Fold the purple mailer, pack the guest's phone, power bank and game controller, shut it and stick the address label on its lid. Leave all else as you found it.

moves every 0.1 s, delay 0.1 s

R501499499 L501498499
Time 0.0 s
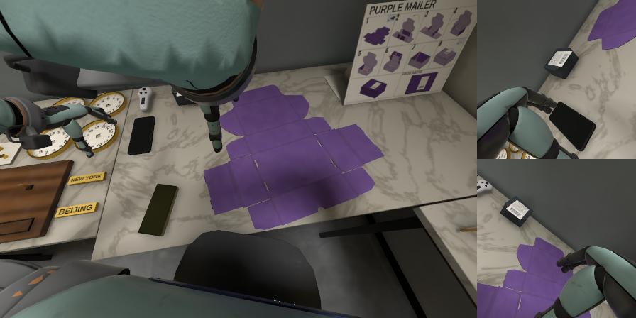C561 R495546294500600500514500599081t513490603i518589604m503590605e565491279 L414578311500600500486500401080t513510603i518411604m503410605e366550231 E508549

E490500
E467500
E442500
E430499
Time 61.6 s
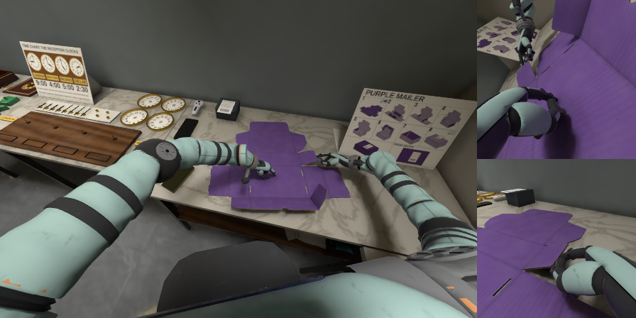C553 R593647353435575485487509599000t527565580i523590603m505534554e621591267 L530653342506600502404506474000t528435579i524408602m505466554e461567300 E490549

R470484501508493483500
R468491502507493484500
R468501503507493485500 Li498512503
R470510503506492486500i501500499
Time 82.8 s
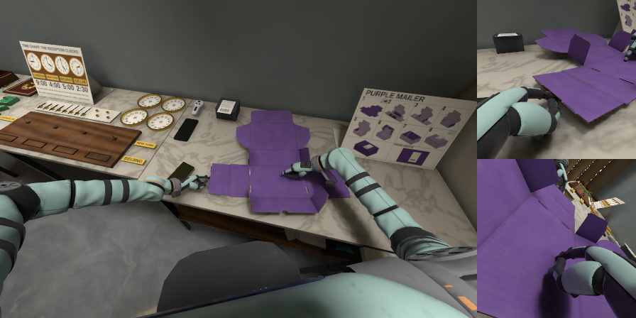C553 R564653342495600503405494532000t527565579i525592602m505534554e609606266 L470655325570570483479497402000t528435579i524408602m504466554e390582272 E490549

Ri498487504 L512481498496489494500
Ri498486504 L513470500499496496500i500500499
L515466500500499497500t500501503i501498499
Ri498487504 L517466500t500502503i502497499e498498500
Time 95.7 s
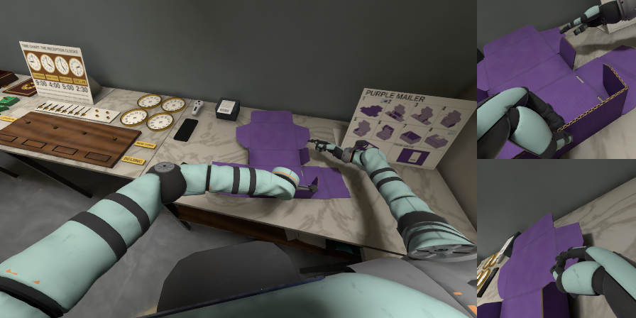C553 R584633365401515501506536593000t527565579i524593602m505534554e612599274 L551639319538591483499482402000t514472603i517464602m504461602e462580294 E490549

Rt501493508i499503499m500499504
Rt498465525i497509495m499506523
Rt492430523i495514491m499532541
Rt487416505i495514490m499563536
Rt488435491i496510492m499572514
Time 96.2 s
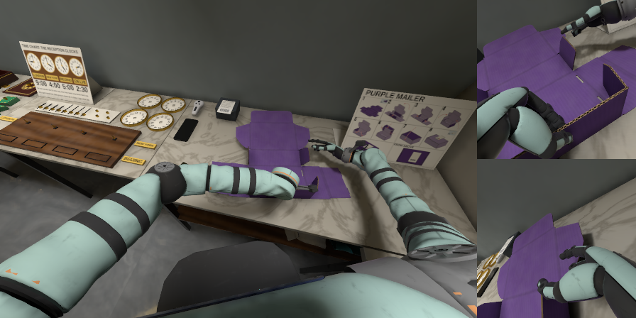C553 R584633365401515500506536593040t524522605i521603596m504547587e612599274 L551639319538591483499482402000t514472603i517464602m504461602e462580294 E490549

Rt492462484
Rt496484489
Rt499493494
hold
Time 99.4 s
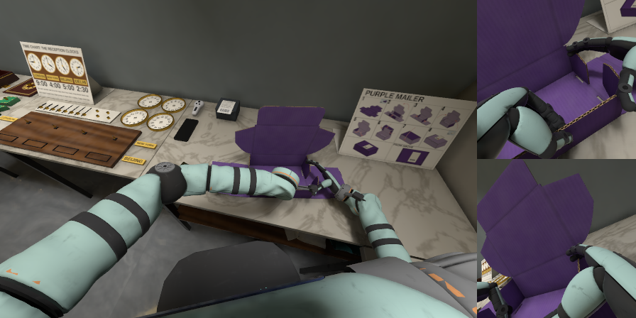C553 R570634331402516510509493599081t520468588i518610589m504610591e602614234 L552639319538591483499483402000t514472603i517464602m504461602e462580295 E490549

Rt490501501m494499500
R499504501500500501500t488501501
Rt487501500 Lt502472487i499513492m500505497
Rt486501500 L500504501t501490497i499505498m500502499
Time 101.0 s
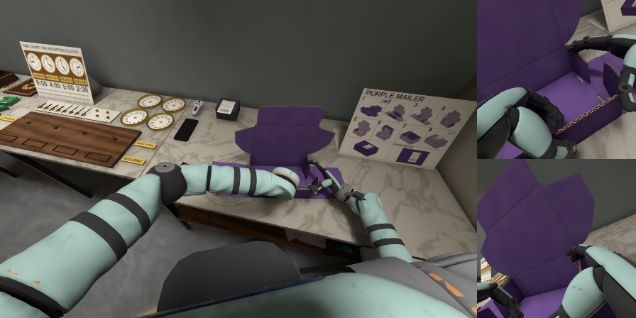C553 R570634331402517510509494599081t516468588i518610589m503611591e602614233 L551639319537591483499483402029t512482605i518440605m503441605e462580295 E490549

L500476500t500501500i500498500m500498500e499473512
L500471500m500498500e498473511
L496472501t500502500i500498500m500497500e495471511
Rm496500500 L476483505501500498500t500503500i500498500e473482511
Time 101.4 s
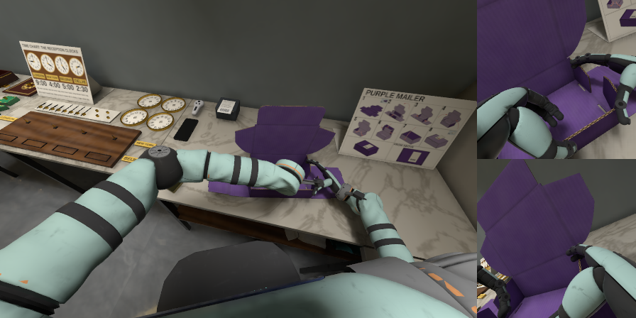C553 R570633330402517510509494599081t515468589i518610589m503611591e603613233 L551628319537591484499483401032t512483605i518438605m503438605e462571299 E490549

L454496511503500495500i500498500e449496510
L444502514503500494500t500503500i500497500m500497500e439503505
Rm496499501 L442505514503500494500m500498500e437506498
L444507513503500494500t500504500i500496500m500496500e439507492
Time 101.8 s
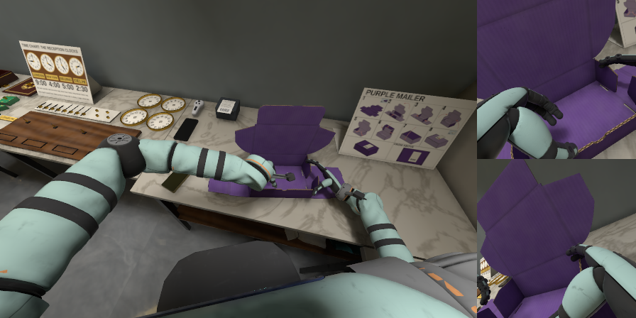C553 R570633330402517510509494599081t515468589i518610589m503611590e603613233 L529627324545589489498489401038t512486605i518435605m503435605e436568302 E490549

L444508512503500494500t500502500i500498500m500498500e440507486
L444509511503499494500t500504500i500496500m500496500e443507482
L445510510503499495500t500502500i500498500m500498500e447505478
Rt481503499 L445511509503500495500t500504500i500496500m500496500e451504474
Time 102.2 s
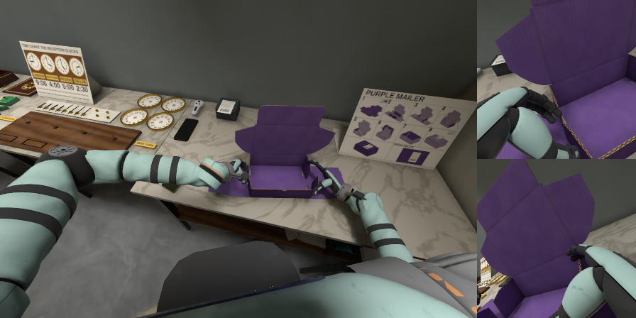C553 R570633330402517510509494599081t515468589i518610589m503611591e603613233 L504630329553584494498494400045t512490605i518432605m503431605e411570294 E490549

Rm496498500 L445512509502500495500t500502500i500498500m500498500e454502471
L445513507502500496500t500504500i500496500m500496500e459501470
L446513506502500496500i500498500m500498500e464500470
Rm496498501 L446513505502499496500t501504500i500497500m500497500e468499470
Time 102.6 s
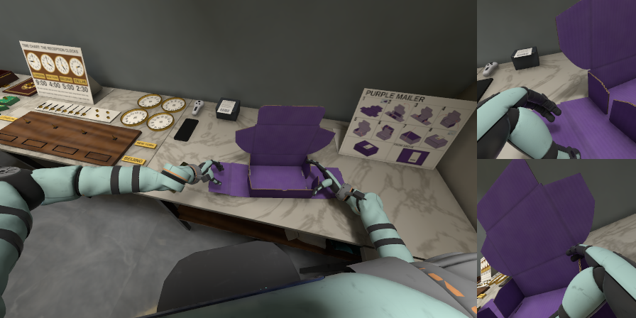C553 R570634330402517510509494599081t515468589i518610589m503611590e603614233 L482635332558581497498498400051t512492605i518429605m503428605e396571284 E490549

L450513504502499497500i500498500
L470508502
L491502502t500501500
hold
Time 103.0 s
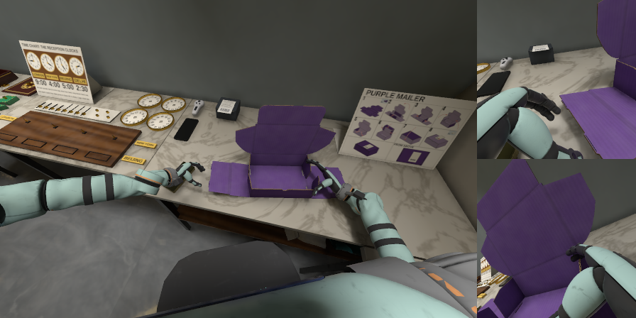C553 R570633330402517510509494599081t515468589i518610589m503611590e603613233 L465639333561579499499500400056t513495605i518426606m503426605e385570273 E490549

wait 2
Rm496499501
L502499500
L503499500
L503499501
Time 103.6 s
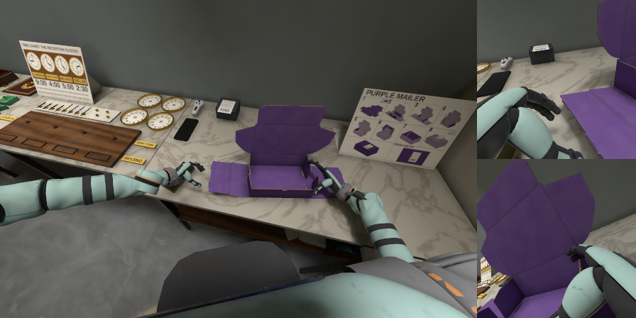C553 R570633330402517510509494599081t515468589i518610589m503611591e603613233 L465639333561579499499500400057t513496605i518426606m503426605e385570273 E490549

hold
Rm496498501
hold
L502504501500500499500
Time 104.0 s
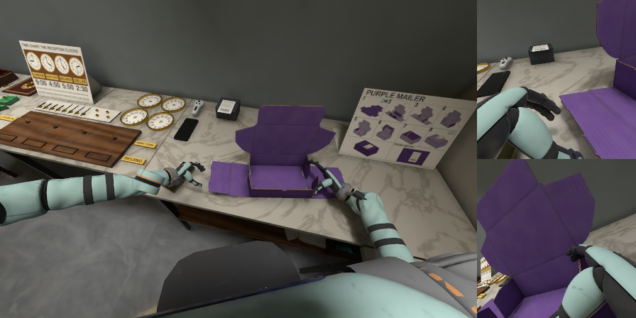C553 R570633330402517510509494599081t515468589i518610589m503611591e603613233 L466639333561579499499500400057t513496605i518426606m503426605e385571273 E490549

L503513500500500497500
L504520500500500496500
L504523500500500496500
Rt481504499 L506518500500500496500
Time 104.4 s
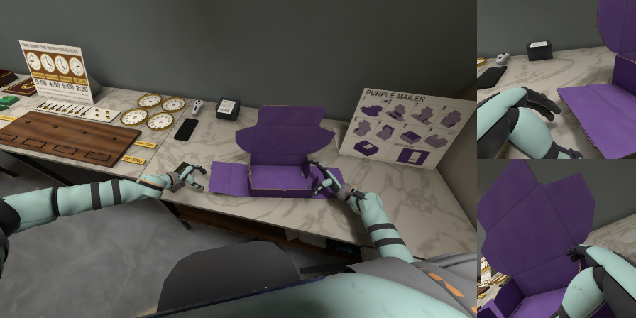C553 R570633330402517510509494599081t515468589i518610589m503611591e603613233 L467647332566575499498500400057t513496605i518426606m503426605e387579271 E490549

Rt481504500 L510508500500499496500
L513502500500499497500
Rt480504500 L515499501500500497500
L516494501501501498500
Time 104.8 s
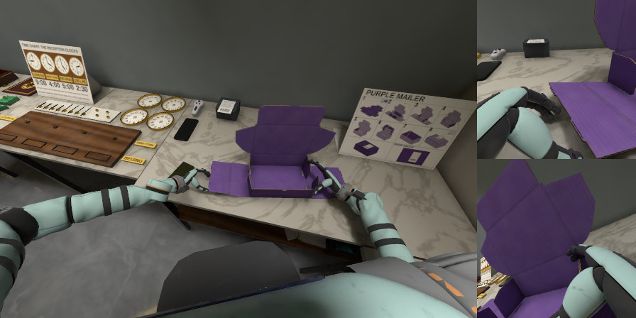C553 R570633330402517510509494599081t515469589i518610589m503611591e603613233 L472649332570572499499500400057t513496605i518426606m503426605e390585270 E490549

Rt479503499 L517482501503503500500
L517474501506507501500
Rm496499501 L515475500511513503500
Rt479503498 L513478501515517504500
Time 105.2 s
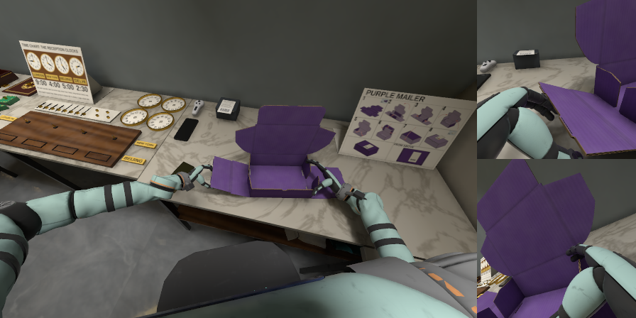C553 R570633330402517510509494599081t514469590i518610589m503611591e603613233 L479640332568573499487511401057t513496605i518426605m503426605e390582273 E490549

L512482501516519504500
Rt480503498 L512484501516519504500
L513484502516519504500i500499500
L514485503516520505500
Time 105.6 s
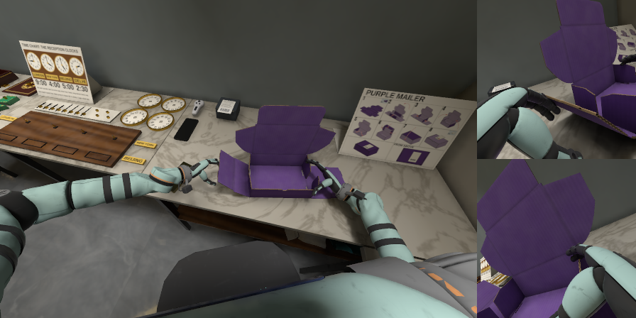C553 R570633330402517510509495599081t514469589i518610589m503611591e603613233 L484633332563578499459533415057t513496605i518426605m503426605e392577277 E490549

Rt480503498m497498501 L515486503515520505500
L516486503514520505500
L516487503513520506500
Rt480503499 L517488504513520506500
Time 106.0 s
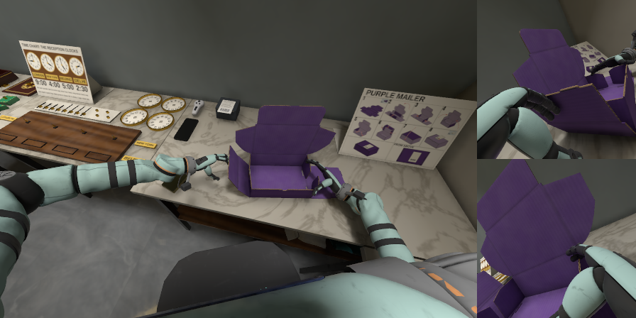C553 R570633330402517510509494599081t515468589i518610589m504611591e603613233 L489628333557582499436544437057t513496605i517426606m503426605e395572282 E490549

L519489504513520507500e519484519
L520489504512520508500e522483520
Rm496498500 L521490504511521508500i501499499
L522492504510521508500
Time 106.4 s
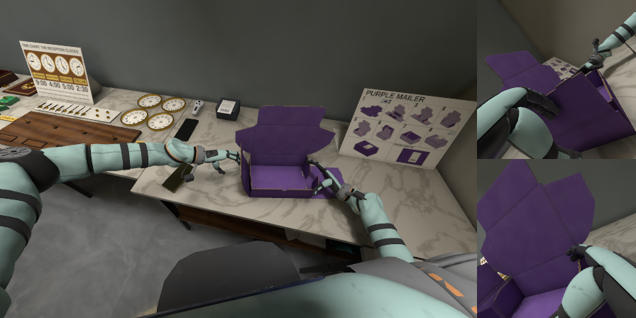C553 R570633330402517510509495599081t514468589i518610589m504610591e603613233 L498624335546589499414544475057t513496605i518426605m503426605e406563293 E490549

Rt481503499 L522493505510521508500
Rt482503499 L518494505508517506500i500500501
L509497502504508504500m501499500
L502498501501502501500
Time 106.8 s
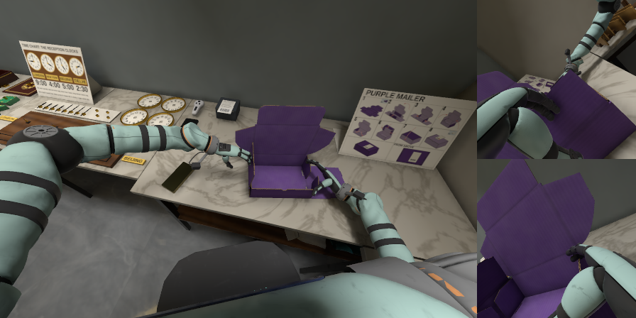C553 R570634330402517510509494599081t514468589i518610589m504610591e603613233 L504622336538593499407538500057t513496605i518425605m503427605e415558299 E490549

Rt482503499m496500501
Rt483503499
R500506500 L507500500500500503500t500503500i500497500m500495501
L520502499500500509500m500494501
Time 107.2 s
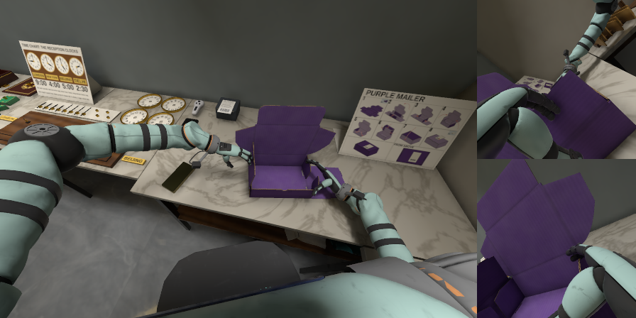C553 R570634330402517510509494599081t516469589i518610589m504611591e603613233 L506622336536593499407536501058t513496605i518425606m504426605e418557300 E490549

L528505499500500514500t500505500i500495500m500491500
Rm495499500 L529509500500500516500t500505500m500491499
L525513500500500517500t500502500i500497499m500495499
Rt481503499 L520516500501500516500
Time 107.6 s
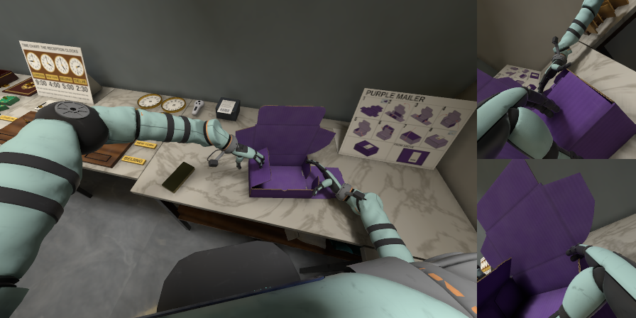C553 R570634330402517510509494599081t516468588i518610589m504611591e603614233 L515625336517598499402517502068t513501605i518421606m504419605e431549304 E490549

L514517500501500513500t500497500i500502500m500503500
Rm495498501 L509518501501499509500t500491501i499505501
Rt479503500 L506517501500499505500t501480500i499512501m500508500
L503514501t502467496i499521499m500512499
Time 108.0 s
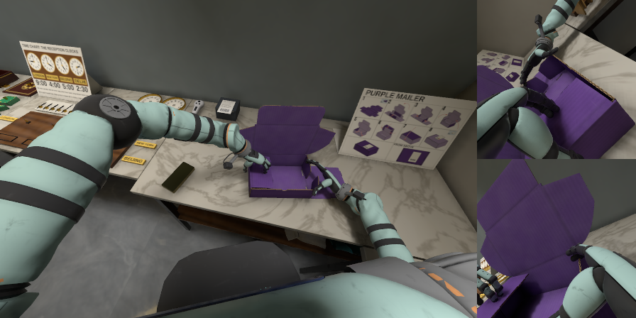C553 R570634330402517510509494599081t516468588i518610589m504611591e603614233 L520634336500600500400500501056t513493605i518425606m504423605e449548305 E490549

L501512500t502470494i500521498m500512499
Rt479504499 L500512500t502470491i500520496m500511498
L501515500t501479495i500509498m500504500
Rt481504498 L502518500t501479494i500511497m500509499
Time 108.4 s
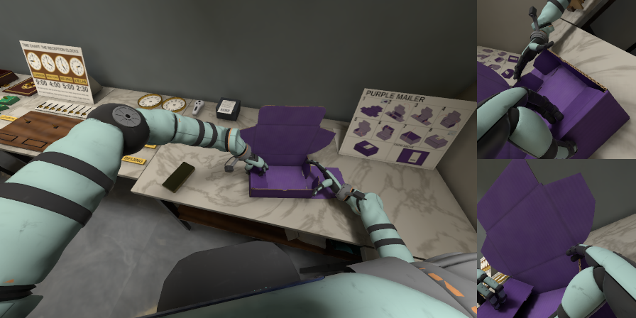C553 R570634330402517510509494599081t514468589i518610589m503611591e604613233 L519638336500600500400500501031t513482604i518441605m504436604e451550305 E490549

Rt482503499 L502518500t501490498i500503499m500503500
Rt481503499 L502514500t500501500i500496501m500498500
Rt481503499 L501512500i500495502
L500509500t500501500i500497501
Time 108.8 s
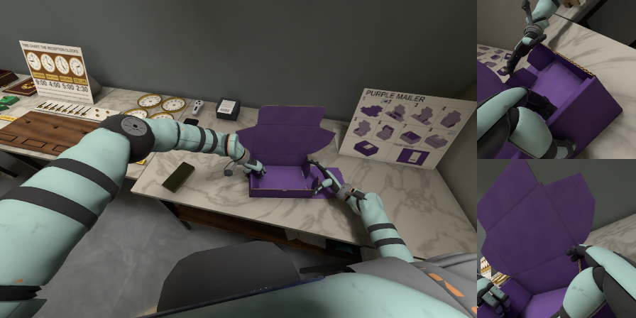C553 R570633330402517510509494599081t515469589i518610589m503611591e603613233 L519645336500600500400500501031t513483604i518441605m504437604e450557304 E490549

Rt480503499 L498507500i500498500m500498501
Rt480503499 L498505501t500493499i500504499m500501501
L498503502t501481496i500511498m500505500
L498502501t503470489i499520494m500510498
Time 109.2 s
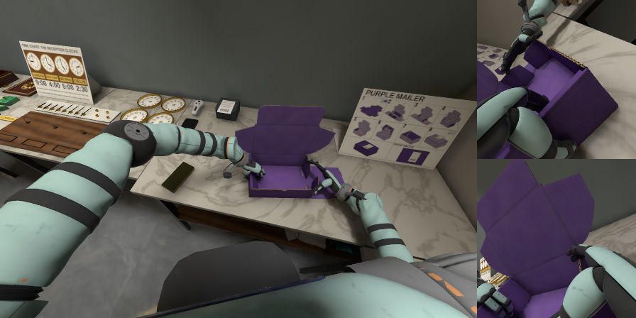C553 R570633330402517510509494599081t515469588i518610589m503611591e603613233 L518647336500600500400500501028t513479604i518441605m504437605e450559304 E490549

Rt479503499m496498501 L499502501t504464483i499524491m500512496
L499502501t504467484i499524491m500509497
L500502501t504466484i500525491m500509498
Rt478503499 L500502502i500524490
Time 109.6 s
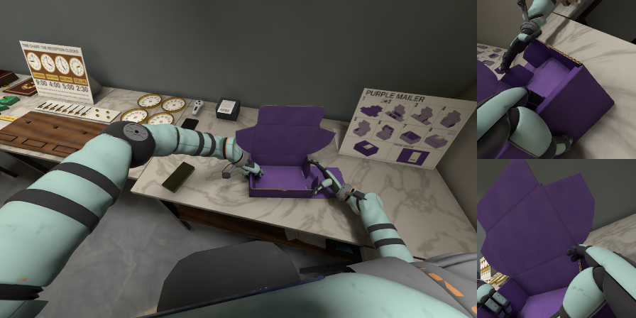C553 R570633331402517510509494599081t514469589i518610589m503611591e603613233 L517647336500600500400500501015t513473603i516446604m504445602e449559304 E490549

Rm497499501 L501502502i501521491m500505499
Rt478504498 L502502501t505468482i499520491m500506499
Rt477504497 L502502499t504470483i495516493m500506499
Rt478504497 L502502499i495517493m500505499
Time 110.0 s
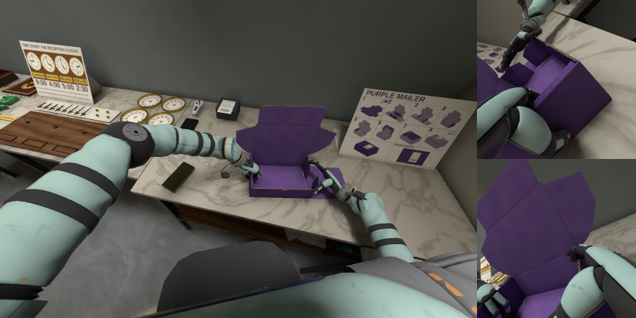C553 R570633330402517510509495599081t513469589i518610589m504611591e603613233 L516648337500600500400500501003t514468602i520452603m504451602e449559304 E490549

Rt479504497 Li496518491
Rt481503498 L502503500m500505498
L501503500
L501503500500501499500
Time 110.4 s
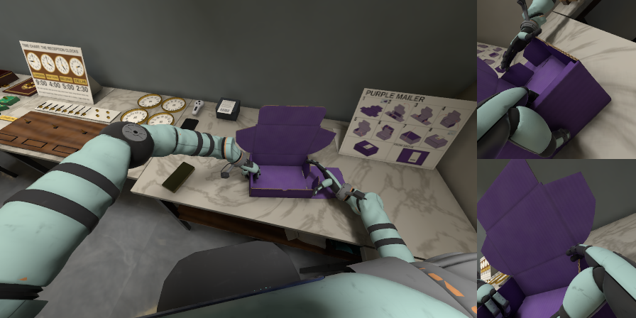C553 R570633331402517510509495599081t514469588i518610589m504611591e603613233 L516648337500600500400500501003t514467602i520452603m504451602e448559304 E490549

L501503500500501498500
Rt479503499m496499500 L501502500500500498500
L501502500499500498500
L501502500499500498500i497519490m500506496
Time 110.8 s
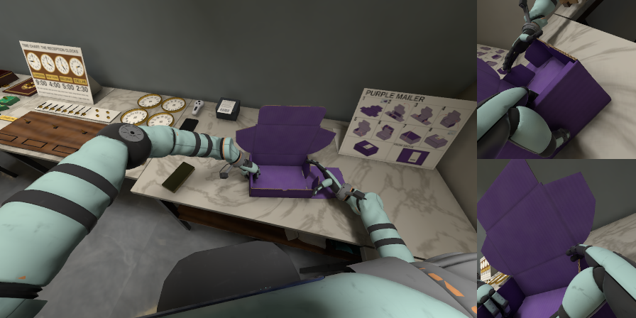C553 R570634330402517510509495599081t513468589i518610589m503611591e603613233 L515648337503600500400503501003t514467602i520452603m504451603e446561304 E490549

Rt480504498 L501502500500500498500
Rt482503498m496498500 L501501500500501497500
Rt483503498
L501501502500500498500
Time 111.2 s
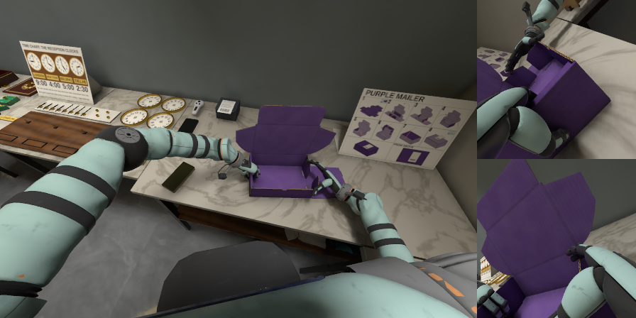C553 R570634331402517510509494599081t514468589i518610589m503611590e603613233 L515648336507600500400507502003t512467602i516452603m503450602e445562304 E490549

Rt482503499 L501500502500500498500t505472484
Rm496499501
hold
Rt481503499 L502501501
hold
Rm496499501 Lt504477489i500515493m501505497
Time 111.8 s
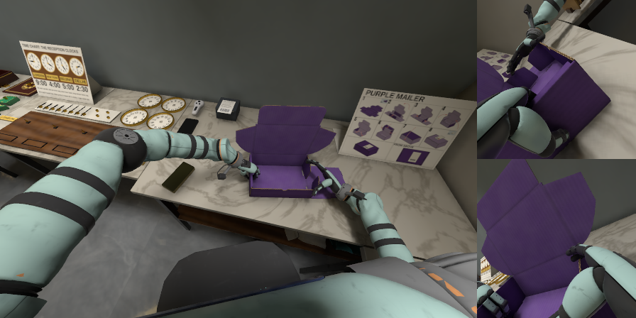C553 R570634330402517510509494599081t515469589i518610589m503611590e603613233 L515648336508600500400508502003t512467602i516452603m503450602e444563303 E490549

Rt480503499 L502504501t503484494i501511496m501503498
L502507502t502490497i501507498m501501499
L501509502t502493498i502505499
Rt479503499 L501510501t501495499i500503499m500499500
